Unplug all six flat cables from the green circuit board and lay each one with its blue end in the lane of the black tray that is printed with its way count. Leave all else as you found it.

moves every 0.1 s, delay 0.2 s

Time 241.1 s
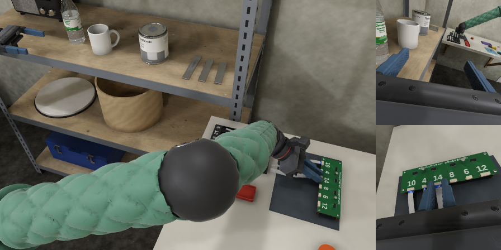C545 R597699393580553471466500406014e502596319 L361660516598507481481499402110e213725479

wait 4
R497497500
R495497501
R493497502
R490497503
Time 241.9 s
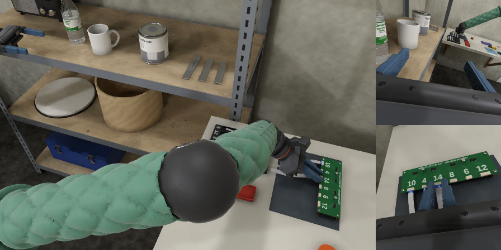C545 R597699393580553471466500406014e502596319 L361660516598507481481499402110e213725479

R489497503
R491496502 L499499499
R490489503
R487479504 L500498499
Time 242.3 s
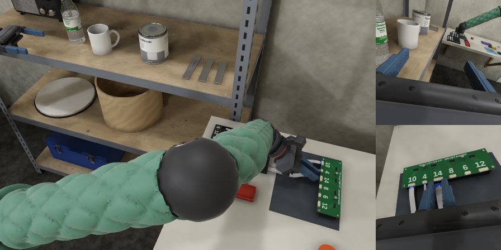C545 R593699395580553471466500406014e501595319 L361660516598507481481499402110e213725478

R485466504
R483456504
R479453507e483476502
R474456510
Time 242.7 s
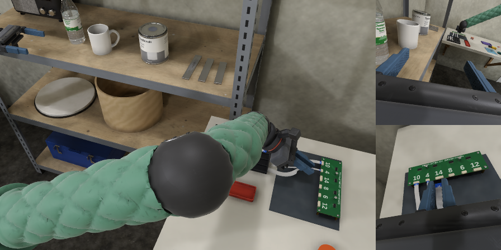C545 R588689396580553471466500406014e496588317 L361660516598507481481499402110e213725479

R467465514500499501500
R461476517500499502500
R456486520501499502500
R455495520501500502500
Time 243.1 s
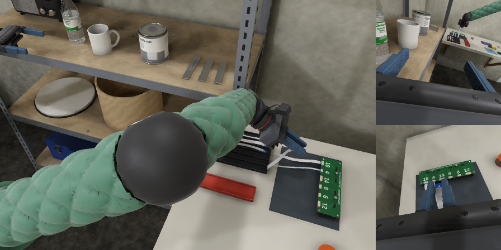C545 R576673402580553472467500406014e488578316 L361660516598507481481499402110e213725479

R455499520500500502500
R456501520500499502500
R461505518501499502500e512512509
R468507514501499502500e518520506
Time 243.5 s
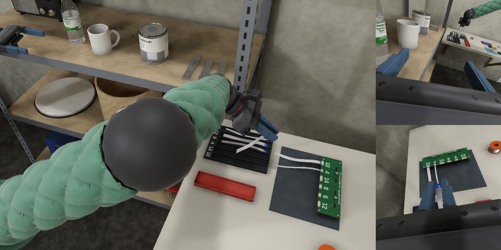C545 R557671411579556473468500405014e486575320 L361660516598507481481499402110e213725479

R478509509e514515510
R485507506
R490503504
hold
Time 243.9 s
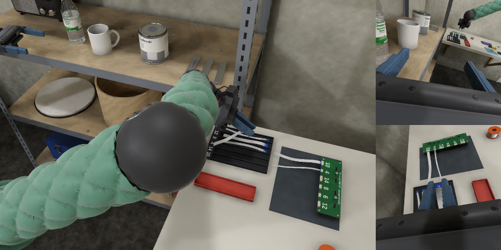C545 R546674416578558475469500405014e490580320 L361660516598507481481499402110e213724479

hold
hold
hold
hold
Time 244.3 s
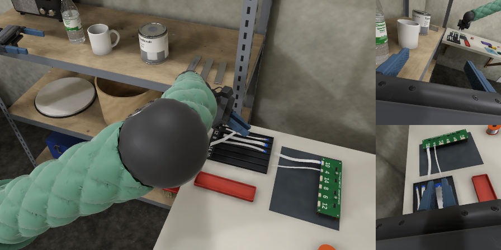C545 R544676417578558475469500405014e491580321 L361660516598507481481499402110e213725479

R499498499
R499498498
hold
hold
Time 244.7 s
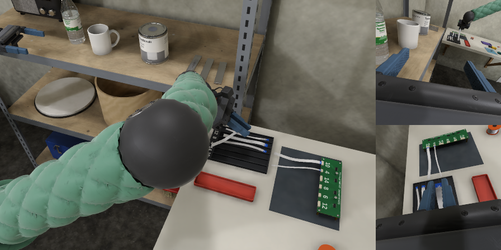C545 R544676417578558475469500405014e491580321 L361660516598507481481499402110e213725479

R499498499
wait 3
R504509497
R510521495
R516531492
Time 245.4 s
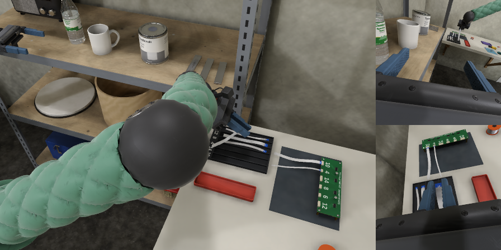C545 R544676417578558475469500405014e491581321 L361660516598507481481499402110e213725479

R519532492
R519530492
R517527493500499500500
R513521494
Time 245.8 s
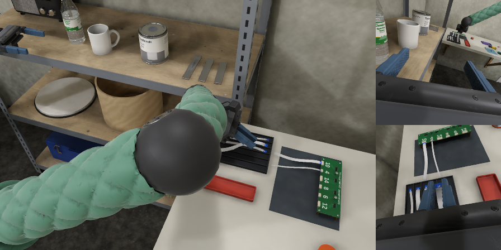C545 R552690414577558474469500405014e497588323 L362660516598507481481499402110e213725479

R510518495
R506513497
R503509498
hold
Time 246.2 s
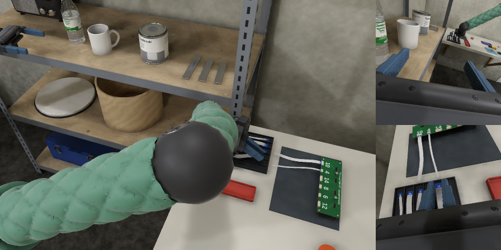C545 R557699412578558475469500405014e500593323 L361660516598507481481499402110e213725479

R499499499
hold
R499498499
R499498499500500500510
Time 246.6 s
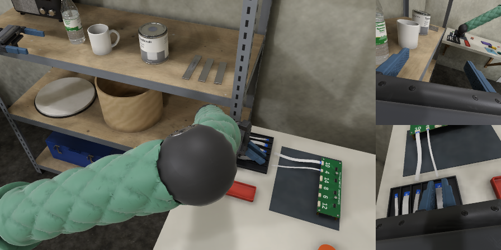C545 R558702412578558475469500405014e501594324 L361660516598507481481499402110e213725479

R499498499500500500508
R499498499
hold
R500496499
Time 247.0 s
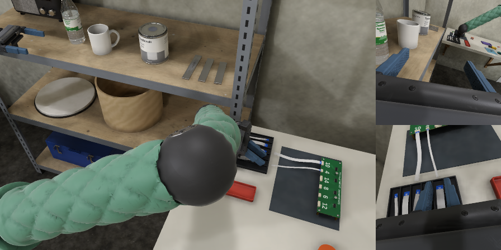C545 R558702412578558475469500405022e501594324 L361660516598507481481499402110e213725479

R503487498
R509477496500500499496
R522471493500501498500
R534472490500502498497
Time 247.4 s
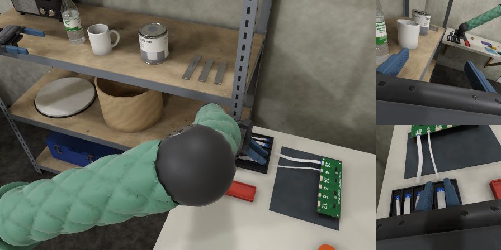C545 R560697411578558475470500405018e500592322 L361660516598507481481499402110e213725479

R543481488499502498500e501501503
R548492486499501497500e506508506
R548501486499501497500e510514507
R545505486499501497500e512517508
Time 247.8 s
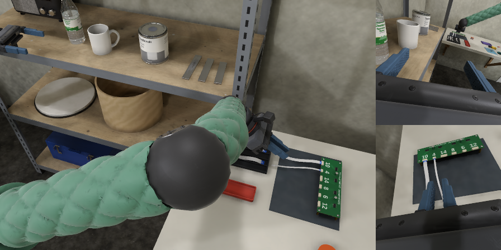C545 R576690407579555473467500406015e498591320 L361660516598507481481499402110e213725479

R536506489
R524506491
R511503495
hold
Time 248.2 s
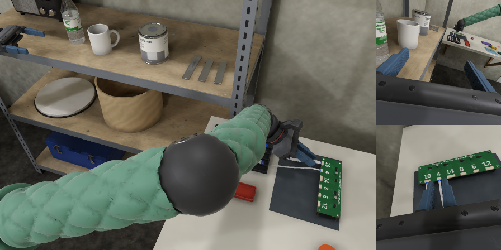C545 R594693402580553471466500406015e502597321 L362660516598507481481499402110e213725479

hold
hold
R503504498
R507509496
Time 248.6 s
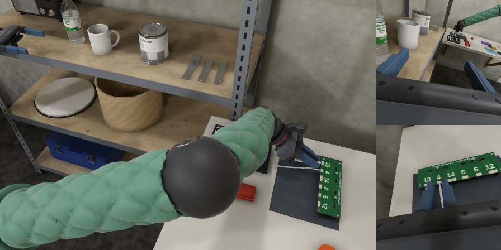C545 R595694402580553471466500406015e503597321 L361660516598507481481499402110e213725479

R508510496
R506507497
R503504498
R501501498
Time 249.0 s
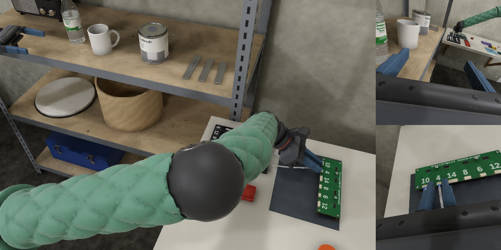C545 R599698400580553471466500406015e504600321 L362660516598507481481499402110e213725479

R499499499
R499499499
R499499499500500500485
R499498499
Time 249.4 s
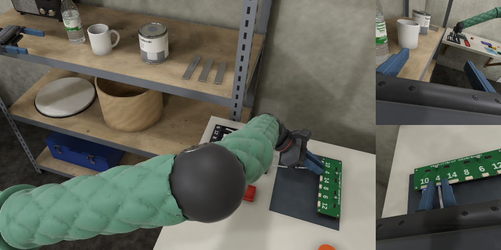C545 R599699400580553471466500406015e505601321 L361660516598507481481499402110e213725479

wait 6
R498497500
hold
hold
R496497500
R494497501
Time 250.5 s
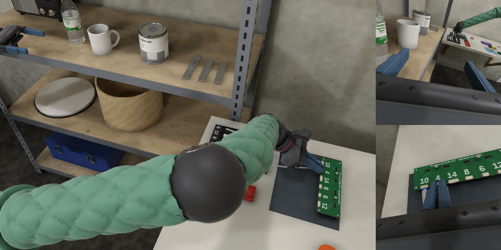C545 R599699400580553471466500406004e505601321 L361660516598507481481499402110e213725479

R493497501
R492497501
R492497502
R491496502
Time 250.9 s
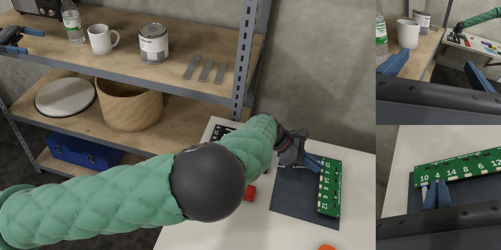C545 R597699401580553471466500406004e505601321 L361660516598507481481499402110e213725478

R489489503
R487478504
R485464504
R483455504e487478502
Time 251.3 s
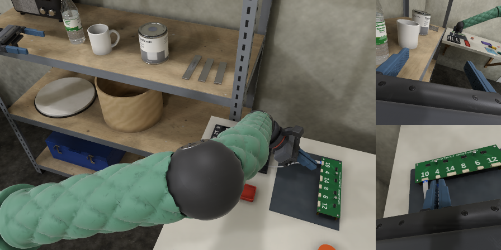C545 R593695403580553471466500406004e503598321 L362660516598507481481499402110e213725479

R479454506500501500500
R475457509500502500500
R467466513501503501500
R460475517501505502500
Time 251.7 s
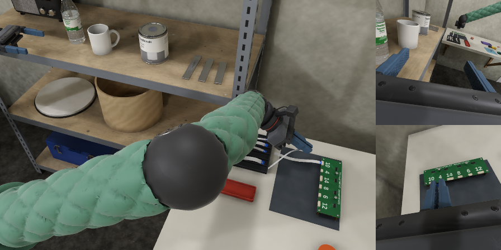C545 R584677406580553471465500406004e496587319 L361660516598507481481499402110e213725479

R455486519501506502500
R454495519500506502500e496491526
R453499519501505502500e497492528
R455501519501505502500
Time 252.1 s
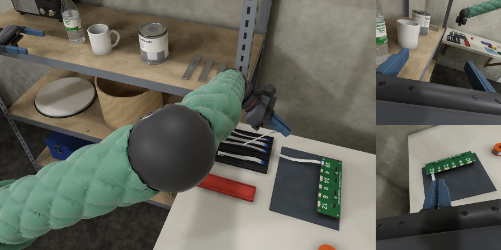C545 R566671413576555465459500409004e492581324 L361660516598507481481499402110e213725479

R462504515501505502500
R467507513501504501500
R476508509500502501500
R484507506
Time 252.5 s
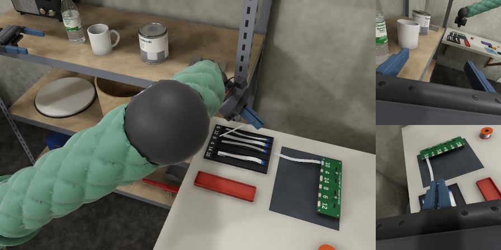C545 R550673421572557461453500412004e491579332 L361660516598507481481499402110e213724479

R491504502
hold
R499498499
hold
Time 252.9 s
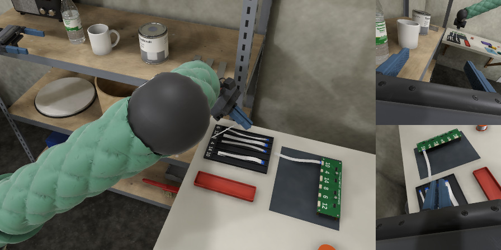C545 R546676423572557461452500412004e492579335 L361660516598507481481499402110e213724479

hold
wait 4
R504510497
R510522495
R517531493
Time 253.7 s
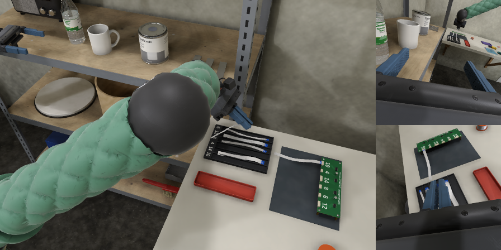C545 R546676423572557461452500412004e492580335 L361660516598507481481499402110e213724479

R520532491
R519530490
R517527491e511517511
R513522493
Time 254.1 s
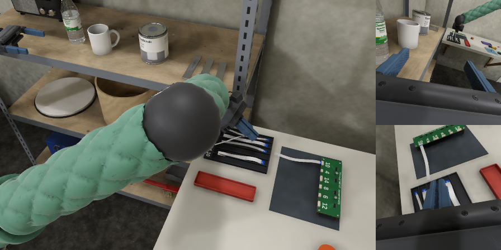C545 R554690419571558460452499412004e498588337 L362660516598507481481499402110e213724479

R509518495
R506512497
R503509498
R501503499
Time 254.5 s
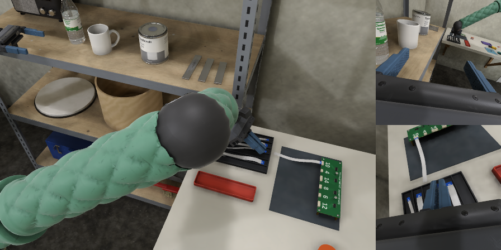C545 R559700417572557461452500412004e501593338 L361660516598507481481499402110e213724479

hold
hold
R498498499
hold
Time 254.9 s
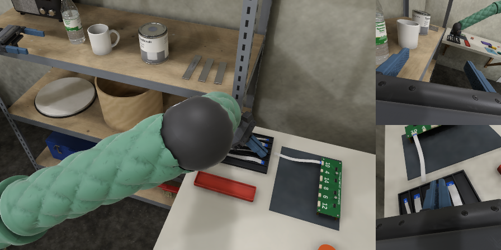C545 R560702417572557461452500412004e501593339 L361660516598507481481499402110e213724479

R499498499
R499498499500500500517
hold
hold
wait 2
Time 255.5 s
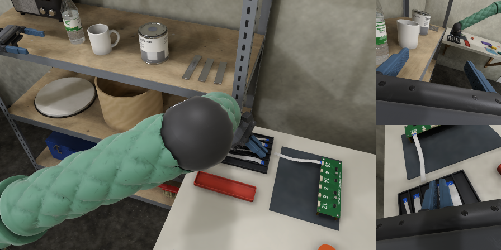C545 R560702417572558461452499412021e501593339 L361660516598507481481499402110e213724479

hold
R502492499
R506481498
R516472496500498499500
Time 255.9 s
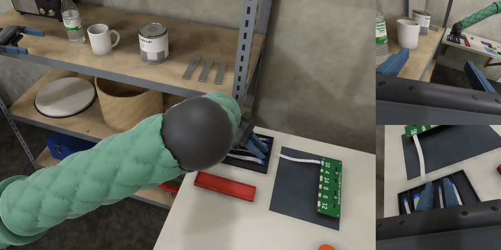C545 R560701417572558461452499412021e501593338 L361660516598507481481499402110e213725479

R528470493500496498500
R540476490499494497500
R547487489499493497500e503505496
R550497488499493497500e507511499
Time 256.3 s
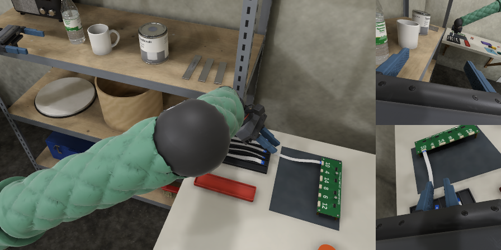C545 R572691415575556464457500410021e499590332 L361660516598507481481499402110e213724479

R549503488499493497500e509515500
R541506489499495498500
R530506491
R518504494500499499500
